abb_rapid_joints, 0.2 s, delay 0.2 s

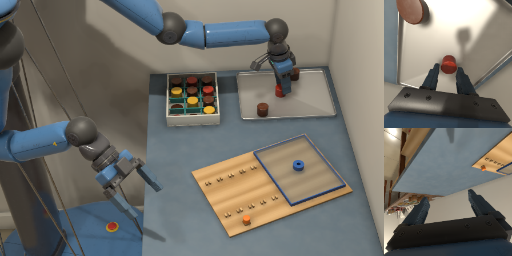R joints 5 -27 145 -12 -69 14, 405 -289 187, 72 -26 -64, 35 94 0, 94. L joints 16 38 53 -2 -81 13, 663 393 41, 15 8 -99, -49 87 0, 42. Torso joints 690. Base. Camera 798 -1248 1358, -20 71 -68, 97 23 -4
T_ROB_R: MoveAbsJ [5.1,-27.2,145.2,-12.3,-69.5,14.3], vmax, fine, tool0;
T_ROB_R: g_MoveTo 94.0;
T_ROB_L: MoveAbsJ [16.1,38.4,52.6,-2.3,-81.5,13.5], vmax, fine, tool0;
T_ROB_L: g_MoveTo 41.9;
Set_torso [690.0];
Set_base [0.0,0.0,0.0];

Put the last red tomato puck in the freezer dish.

T_ROB_L: MoveAbsJ [16.1,38.0,53.2,-2.3,-81.2,13.5], vmax, fine, tool0;
T_ROB_L: g_MoveTo 35.9;
Set_base [0.0,-0.1,0.0];
